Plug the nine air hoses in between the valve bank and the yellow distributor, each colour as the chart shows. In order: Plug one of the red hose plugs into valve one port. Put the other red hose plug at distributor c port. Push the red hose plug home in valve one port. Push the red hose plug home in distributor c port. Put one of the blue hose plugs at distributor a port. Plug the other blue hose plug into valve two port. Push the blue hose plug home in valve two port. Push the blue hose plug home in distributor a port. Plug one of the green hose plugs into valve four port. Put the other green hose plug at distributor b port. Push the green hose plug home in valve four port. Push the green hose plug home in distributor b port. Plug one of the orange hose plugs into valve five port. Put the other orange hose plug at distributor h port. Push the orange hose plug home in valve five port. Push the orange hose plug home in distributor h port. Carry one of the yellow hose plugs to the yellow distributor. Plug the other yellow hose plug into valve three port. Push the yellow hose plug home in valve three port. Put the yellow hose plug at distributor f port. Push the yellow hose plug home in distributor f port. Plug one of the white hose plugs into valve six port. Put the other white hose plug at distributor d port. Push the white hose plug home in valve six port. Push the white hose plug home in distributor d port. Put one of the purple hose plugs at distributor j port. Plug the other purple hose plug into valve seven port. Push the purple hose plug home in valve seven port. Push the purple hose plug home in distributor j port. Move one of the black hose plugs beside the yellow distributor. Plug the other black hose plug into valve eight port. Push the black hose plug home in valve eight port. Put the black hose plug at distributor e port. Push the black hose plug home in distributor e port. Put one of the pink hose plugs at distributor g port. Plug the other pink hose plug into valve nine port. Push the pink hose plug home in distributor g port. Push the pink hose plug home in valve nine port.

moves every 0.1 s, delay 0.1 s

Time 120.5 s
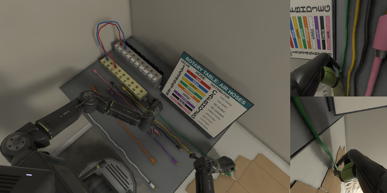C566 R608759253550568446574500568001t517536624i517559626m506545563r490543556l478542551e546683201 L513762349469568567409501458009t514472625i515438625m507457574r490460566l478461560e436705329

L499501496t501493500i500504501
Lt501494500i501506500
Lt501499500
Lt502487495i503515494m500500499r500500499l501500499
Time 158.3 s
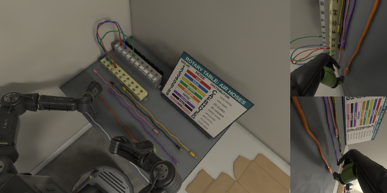C566 R512756272548568445576500565013t515527624i515567625m507544574r490540566l478540560e519676245 L424756372453569555424500435014t515473624i515433625m506456574r490459566l478461559e356698321

hold
hold
hold
R501499499 L501498499
R502499498 L502498498
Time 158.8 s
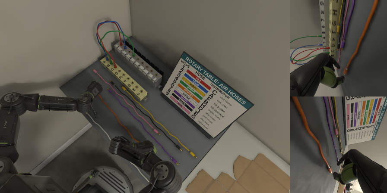C566 R512756272548568445576500565013t515527624i515567625m507544574r490540566l478540560e519676245 L424756372453569555424500435014t515473624i515433625m506456574r490459566l478461559e356699321

hold
hold
R500499499 L500498499
hold
R500503498500501500500t500502500i500498500 L500502500501500501500t500497500i500501500
